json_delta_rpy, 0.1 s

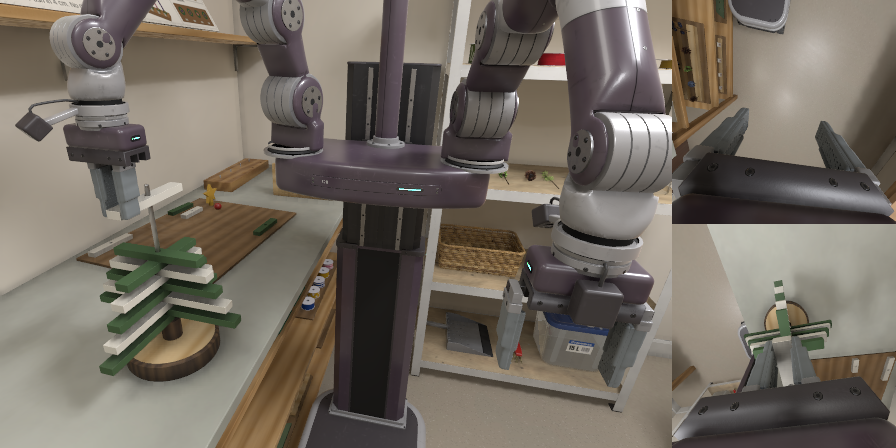R 405 -347 317, 0 0 -100, -4 -100 0, 23. L 499 247 239, 0 0 -100, 0 100 0, 94. Base. Camera 867 81 531, -90 -19 -39, -22 98 2

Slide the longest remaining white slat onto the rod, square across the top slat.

{"right": {"position": {"x": 0.1, "y": -0.1, "z": -17.5}, "grip": 0.00}}
